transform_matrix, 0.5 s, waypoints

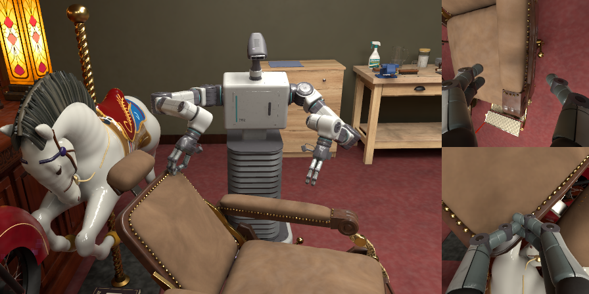R 770 -347 1002, 42 -46 -78, 60 -51 62, 0, tips 0 0 141, 12 3 146, -12 5 146. L 705 206 923, 31 -30 -90, -87 29 -40, 101, tips 0 60 146, 12 -59 147, -12 -59 147. Camera 2112 -102 1648, -93 -4 -38, -3 100 -3
right matrix: 0.679 0.599 0.424 0.770 0.732 -0.507 -0.456 -0.347 -0.058 0.620 -0.783 1.002; gripper: 0.000; thumb: 0.000 0.000 0.141; index: 0.012 0.003 0.146; middle: -0.012 0.005 0.146
left matrix: -0.379 -0.871 0.311 0.705 -0.908 0.287 -0.304 0.206 0.176 -0.398 -0.901 0.923; gripper: 0.101; thumb: 0.000 0.060 0.146; index: 0.012 -0.059 0.147; middle: -0.012 -0.059 0.147

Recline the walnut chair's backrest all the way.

right matrix: 0.695 0.594 0.405 0.764 0.717 -0.533 -0.450 -0.372 -0.051 0.603 -0.796 0.981; thumb: 0.000 0.003 0.140; index: 0.012 -0.006 0.142; middle: -0.012 -0.005 0.142
left matrix: -0.381 -0.871 0.311 0.706 -0.909 0.291 -0.299 0.203 0.170 -0.397 -0.902 0.923; middle: -0.012 -0.060 0.147
